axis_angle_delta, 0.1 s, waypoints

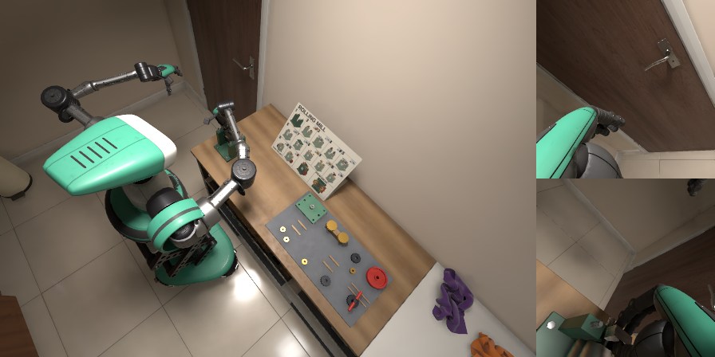R 475 209 151, 17 -14 -98, 4 99 -13, 11, tips 14 32 125, 24 57 125, 7 59 125, -10 43 56, -22 42 51. L 384 486 258, 18 11 -98, -85 -48 -21, 96, tips 15 12 123, 21 -106 124, 4 -106 125, -13 -107 122, -28 -104 102. Base. Camera 48 -539 1187, 35 31 -88, 77 -64 7

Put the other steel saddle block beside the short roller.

right position: 0.1 -0.1 -0.6; rotation: 0.89 0.30 -0.33 0.1; gripper: 0.0; thumb: 0.2 1.2 -0.3; index: -0.1 -0.7 -0.3; middle: -0.1 -0.4 -0.2; ring: 0.0 0.0 0.0; little: 0.0 0.0 0.0
left position: 0.0 -0.1 0.0
base: 0.0 0.0 0.0
